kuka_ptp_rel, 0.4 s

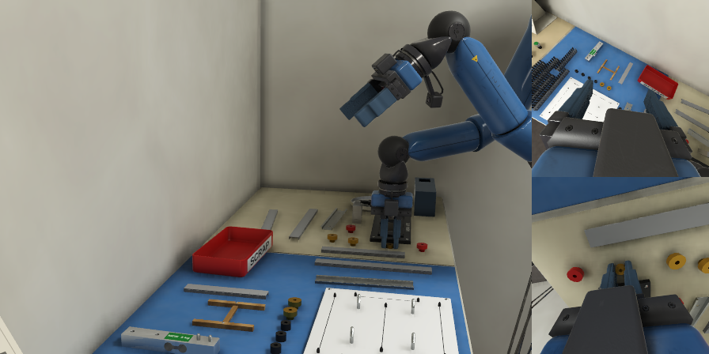R joints -38 19 63 0 -83 -58, 447 70 13, 0 0 -100, 99 10 0, 18. L joints 26 2 140 0 -93 0, 479 409 362, 68 33 -66, 43 -90 0, 94. Torso joints 830. Base. Camera 268 1574 497, 31 -93 -21, -95 -31 0

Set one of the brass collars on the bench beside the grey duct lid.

R: PTP_REL {A1 -0.03, A2 -0.01, A3 0.14, A4 -0.01, A5 -0.09, A6 0.03}
R: GRIP(32.6)
